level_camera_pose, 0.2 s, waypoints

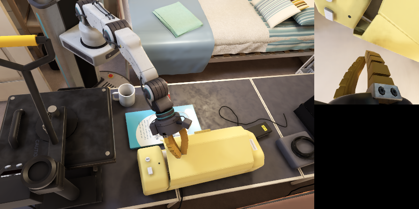R 147 669 234, 41 64 -65, 56 38 74, 1. Camera 886, 8 83 55, 100 -10 0
R537667308541564435556538574001

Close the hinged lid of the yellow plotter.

R537673311542564435556539573001
